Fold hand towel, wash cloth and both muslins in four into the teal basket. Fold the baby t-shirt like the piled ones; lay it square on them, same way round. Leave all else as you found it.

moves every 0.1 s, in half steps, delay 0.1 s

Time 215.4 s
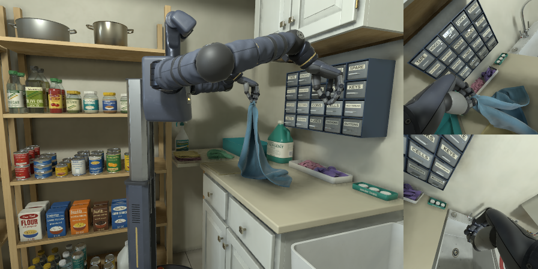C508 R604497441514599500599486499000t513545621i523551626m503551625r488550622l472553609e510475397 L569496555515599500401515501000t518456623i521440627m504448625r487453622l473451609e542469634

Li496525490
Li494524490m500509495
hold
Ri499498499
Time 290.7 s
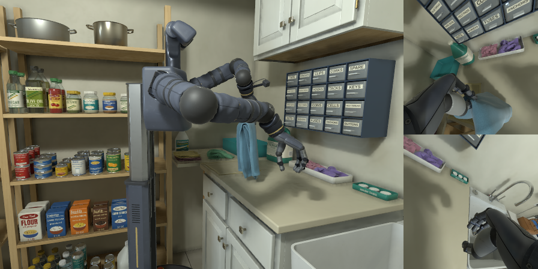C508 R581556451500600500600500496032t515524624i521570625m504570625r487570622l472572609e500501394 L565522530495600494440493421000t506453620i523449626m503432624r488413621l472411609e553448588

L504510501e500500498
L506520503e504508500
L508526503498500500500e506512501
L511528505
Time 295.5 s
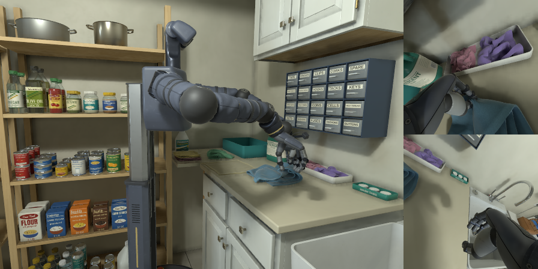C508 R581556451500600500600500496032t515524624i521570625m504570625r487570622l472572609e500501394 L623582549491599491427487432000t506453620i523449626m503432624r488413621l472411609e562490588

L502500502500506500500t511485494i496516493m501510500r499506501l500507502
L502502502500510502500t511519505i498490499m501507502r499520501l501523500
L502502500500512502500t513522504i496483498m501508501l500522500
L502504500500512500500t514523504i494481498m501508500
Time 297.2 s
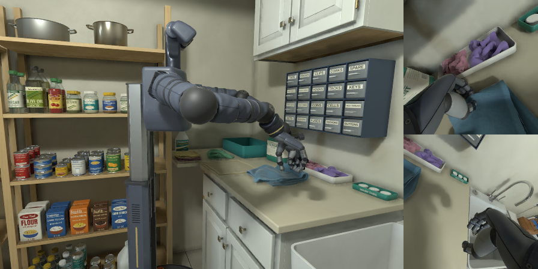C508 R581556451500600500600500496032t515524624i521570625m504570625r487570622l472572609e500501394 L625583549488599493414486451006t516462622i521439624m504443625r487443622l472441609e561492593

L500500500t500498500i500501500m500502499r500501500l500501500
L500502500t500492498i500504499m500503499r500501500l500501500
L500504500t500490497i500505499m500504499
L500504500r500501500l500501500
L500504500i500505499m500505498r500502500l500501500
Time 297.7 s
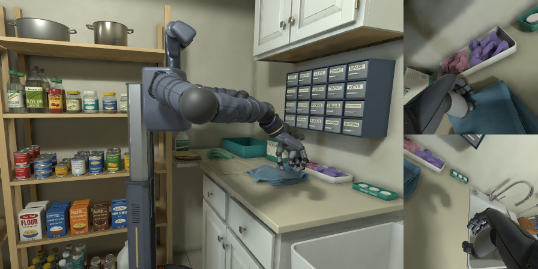C508 R581556451500600500600500496032t515524624i521570625m504570625r487570622l472572609e500501394 L625584549488599493414486451004t516461623i521440624m504443625r487444622l472443609e561492593

L498504500t501491497l500501500
L498504500l500501500
Ll500501500
Lr500501500l500501500
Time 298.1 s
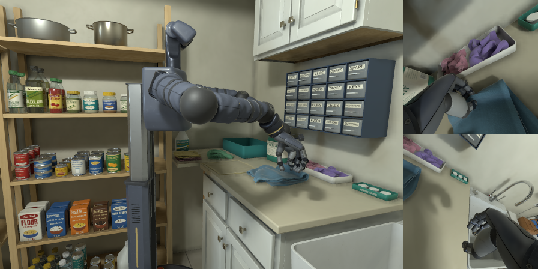C508 R581556451500600500600500496032t515524624i521570625m504570625r487570622l472572609e500501394 L625585549488599493414486451003t516461623i521441625m504444625r487446622l472444609e561493592

hold
Lm500505499
hold
Li499505499
Lt501490497m501505498l500501500
Lr500501500
Li500506498
Lt501489496m500506497l500501500
L498496500r500501500
L496486499502500500500
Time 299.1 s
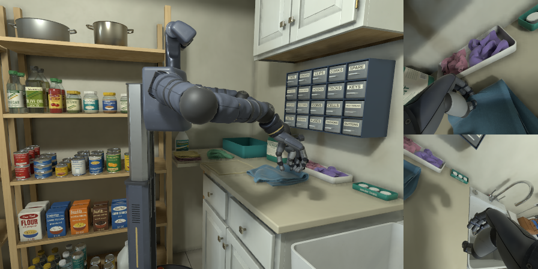C508 R581556451500600500600500496032t515524624i521570625m504570625r487570622l472572609e500501394 L625585549488599493414486451002t516460623i521441625m504444626r487447622l472446609e561493592

L494476499502500498500
L494470497501500496500m501506498
L492468497
L490468497502500498500
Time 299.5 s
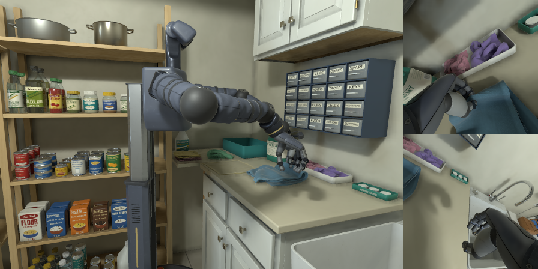C508 R581556451500600500600500496032t515524624i521570625m504570625r487570622l472572609e500501394 L624580549489599494414488451002t516460623i521441625m504445626r487448622l472446609e561490594

L492466497502500498500
L492466497502500498500
L492466497502500498500
L490468497502500498500
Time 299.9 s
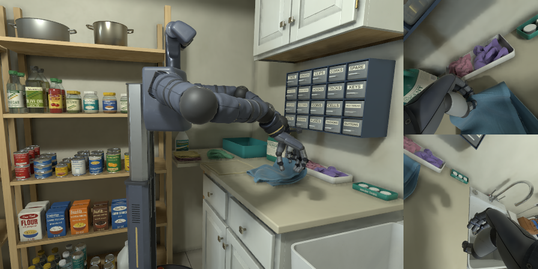C508 R581556451500600500600500496032t515524624i521570625m504570625r487570622l472572609e500501394 L622573548491599495414490451002t516460623i521441625m504445626r487448622l472446609e561485596

L492470497501500496500
L494472499
L494480499502500500500
hold
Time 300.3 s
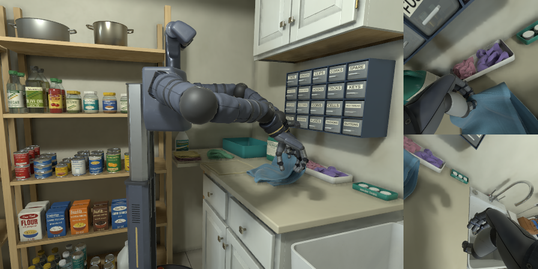C508 R581556451500600500600500496032t515524624i521570625m504570625r487570622l472572609e500501394 L620567548494600496413493450002t516460623i521441625m504445626r487448622l472446609e560481598

hold
L500500500
hold
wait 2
L492488497500500498500e498486502
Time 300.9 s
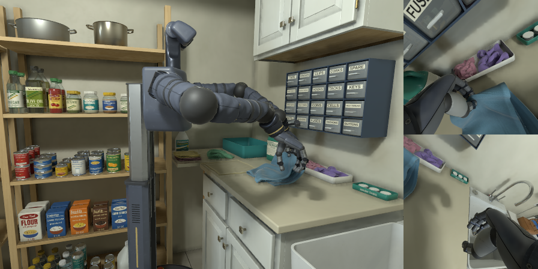C508 R581556451500600500600500496032t515524624i521570625m504570625r487570622l472572609e500501394 L620566548493600497413493450002t516460623i521441625m504445626r487448622l472446609e560481598

L483476494e497474504
L479468495
L477466493500498500500
L477462493
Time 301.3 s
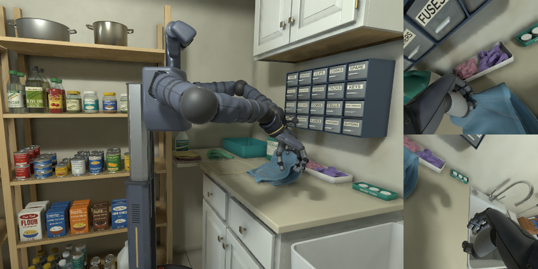C508 R581556451500600500600500496032t515524624i521570625m504570625r487570622l472572609e500501394 L617562547494600497413493450002t516460623i521441625m504445626r487448622l472446609e560477599

L477460493
L477458493500498500500
L477458493
L479454493500498500500
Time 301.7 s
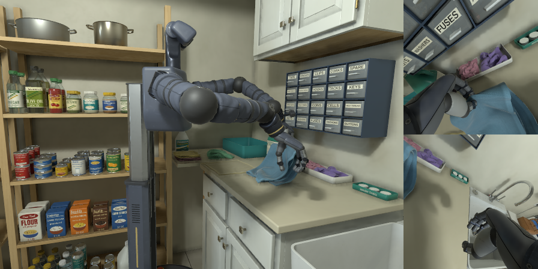C508 R581556451500600500600500496032t515524624i521570625m504570625r487570622l472572609e500501394 L612553545495600497414494449002t516460623i521441625m504445626r487448622l472446609e559472600

L479454495e492468503
L481452494500498500500
L483452496
L486452498500496502500
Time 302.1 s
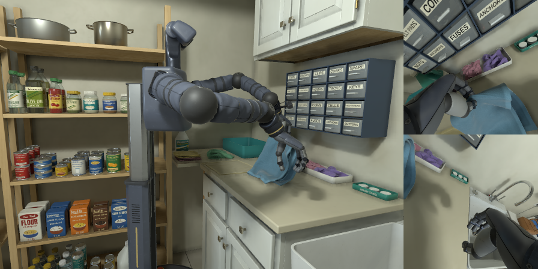C508 R581556451500600500600500496032t515524624i521570625m504570625r487570622l472572609e500501394 L607543544495600496415494448002t516460623i521441625m504445626r487448622l472446609e557465602

L486452500500494502500
L484452502500494500500
L484452504500494500500
L487454508500494500500e489472505
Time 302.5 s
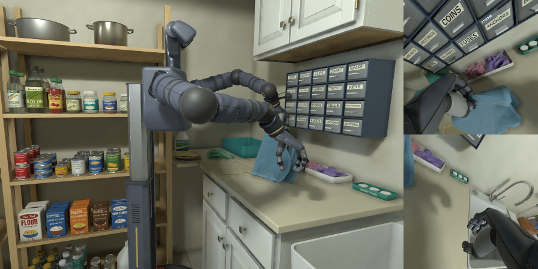C508 R581556451500600500600500496032t515524624i521570625m504570625r487570622l472572609e500501394 L604533543495600496417494445002t516460623i521441625m504445626r487448622l472446609e555460603

L487456508500494500500e488472503
L489458509500494500500e489476505
L491460509500494500500
L493462509
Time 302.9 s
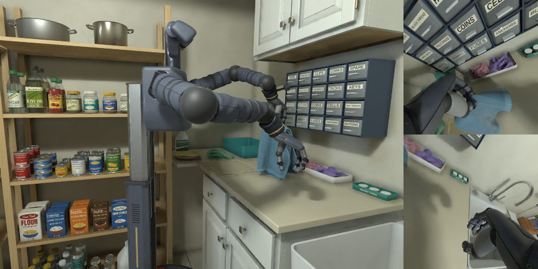C508 R581556451500600500600500496032t515524624i521570625m504570625r487570622l472572609e500501394 L601524545495600496419494441002t516460623i521441625m504445626r487448622l472446609e552455605

L493468509500496502500
L497480504
hold
L500500500
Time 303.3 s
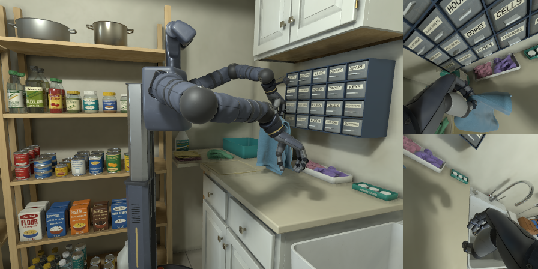C508 R581556451500600500600500496032t515524624i521570625m504570625r487570622l472572609e500501394 L600517547495600496421493439002t516460623i521441625m504445626r487448622l472446609e551452606

hold
hold
hold
hold
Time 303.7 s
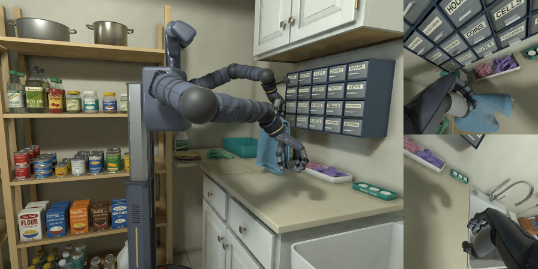C508 R581556451500600500600500496032t515524624i521570625m504570625r487570622l472572609e500501394 L600517547495600496421493439002t516460623i521441625m504445626r487448622l472446609e551452606

hold
hold
hold
hold
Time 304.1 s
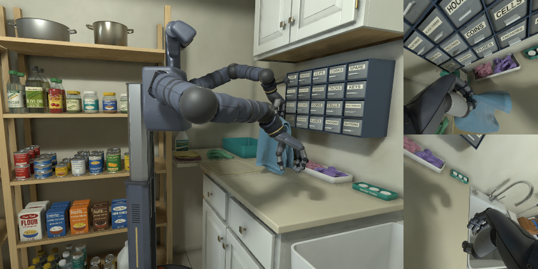C508 R581556451500600500600500496032t515524624i521570625m504570625r487570622l472572609e500501394 L600517547495600496421493439002t516460623i521441625m504445626r487448622l472446609e551452606

hold
hold
hold
hold
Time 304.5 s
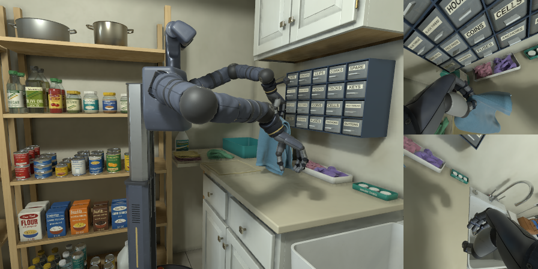C508 R581556451500600500600500496032t515524624i521570625m504570625r487570622l472572609e500501394 L600517547495600496421493439002t516460623i521441625m504445626r487448622l472446609e551452606

hold
hold
hold
hold
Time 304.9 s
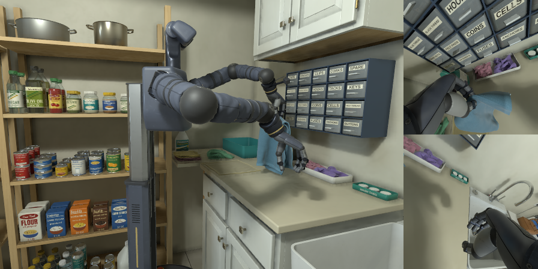C508 R581556451500600500600500496032t515524624i521570625m504570625r487570622l472572609e500501394 L600517547495600496421493439002t516460623i521441625m504445626r487448622l472446609e551452606

hold
hold
hold
hold
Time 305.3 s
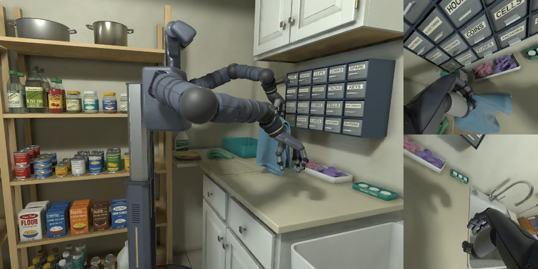C508 R581556451500600500600500496032t515524624i521570625m504570625r487570622l472572609e500501394 L600517547495600496421493439002t516460623i521441625m504445626r487448622l472446609e551452606

hold
hold
hold
hold
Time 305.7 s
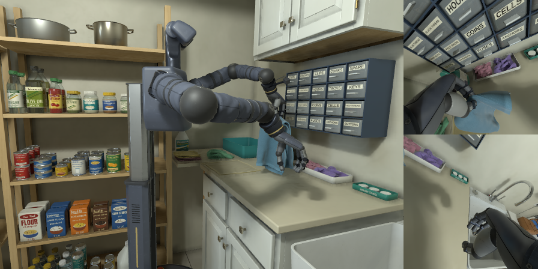C508 R581556451500600500600500496032t515524624i521570625m504570625r487570622l472572609e500501394 L600517547495600496421493439002t516460623i521441625m504445626r487448622l472446609e551452606

hold
hold
hold
L494498515500498500500
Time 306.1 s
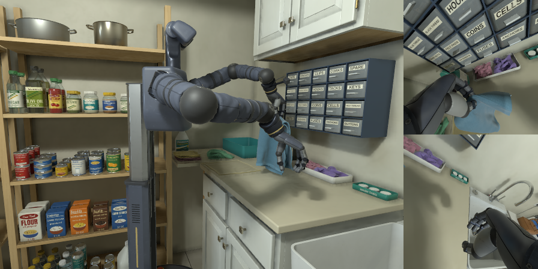C508 R581556451500600500600500496032t515524624i521570625m504570625r487570622l472572609e500501394 L600517547495600496421493439002t516460623i521441625m504445626r487448622l472446609e551452606

L490498532500494500500
L487498540500492500500
L487498542500492500500
L485498542500494500500
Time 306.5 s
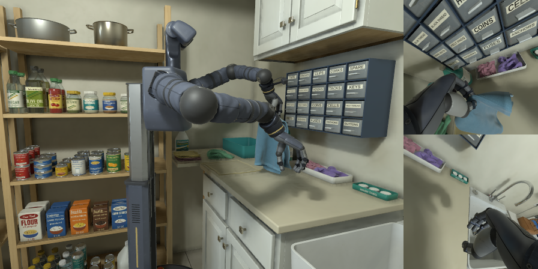C508 R581556451500600500600500496032t515524624i521570625m504570625r487570622l472572609e500501394 L598517553495600495424493436002t515460623i521441625m504445626r487448622l472446609e549452611

L485498542500494500500e480494535
L485496544500492500500
L486496546500490500500
L484496548500490500500
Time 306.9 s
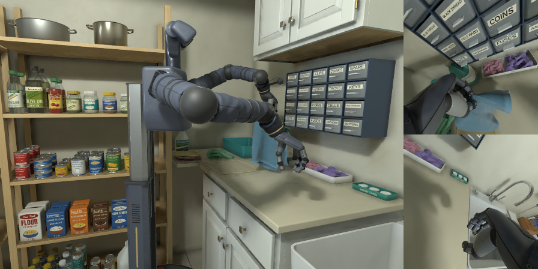C508 R581556451500600500600500496032t515524624i521570625m504570625r487570622l472572609e500501394 L595516562495600495427493432002t515460623i521441625m504445626r487448622l472446609e545452618

L484496550500492500500
L484496550502492500500
L482496551502490502500
L482496553500490502500
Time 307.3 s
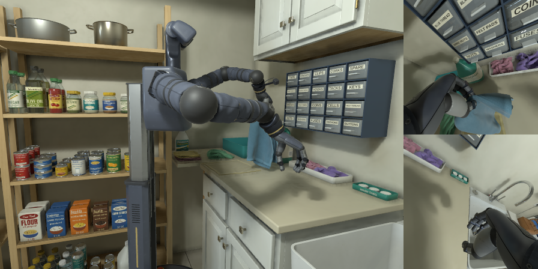C508 R581556451500600500600500496032t515524624i521570625m504570625r487570622l472572609e500501394 L592516573496600495432494427002t515460623i521441625m504445626r487448622l472446609e540453627

L483494555500490500500e466504538
L483494555500490500500e465502539
L481494555500490500500
L483494557500490500500
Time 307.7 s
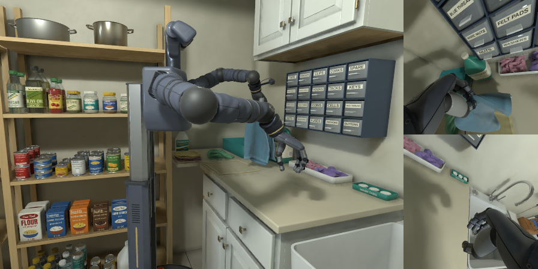C508 R581556451500600500600500496032t515524624i521570625m504570625r487570622l472572609e500501394 L588515585496600494437493422002t515460623i521441625m504445626r487448622l472446609e533454635

L483494559502488500500
L481492559502486498500
L481490559502486498500
L483488561500486498500
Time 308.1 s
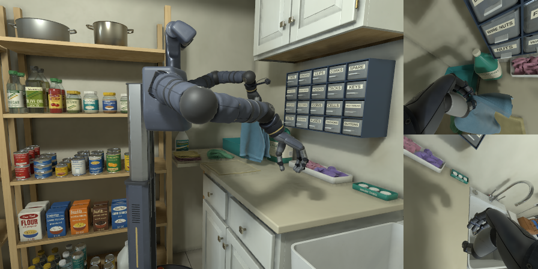C508 R581556451500600500600500496032t515524624i521570625m504570625r487570622l472572609e500501394 L584513598498600495445494417002t515460623i521442625m504445626r487448622l472446609e525458644

L483488561500486498500e458518533
L483488561502486498500e459516529
L483488561502486498500e461518527
L485488560502484498500
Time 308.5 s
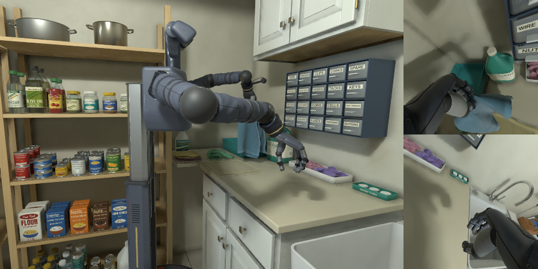C508 R581556451500600500600500496032t515524624i521570625m504570625r487570622l472572609e500501394 L581511611500600495454495412002t515460623i521442625m504445626r487448622l472446609e516462651

L485488560502484498500
L487488560502486498500
L489488560500486498500
L492488562500484498500
